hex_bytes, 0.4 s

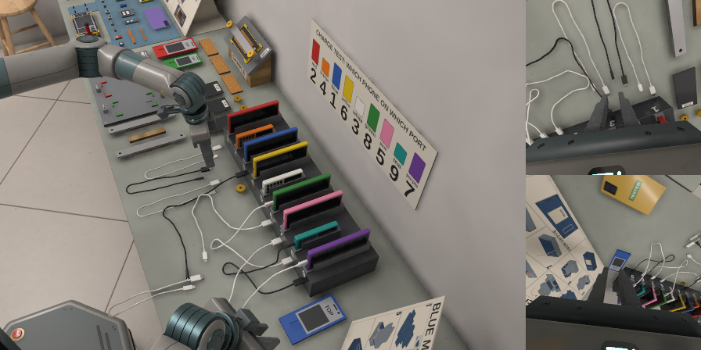R 6 912 383, 41 85 33, -62 0 78, 25. L -156 1035 965, 11 99 1, -17 1 98, 25. Base. Camera 1122, 0 75 66, 100 0 0

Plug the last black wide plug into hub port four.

800800800800800800CE780394A8D87E382D6DBCD2800800800
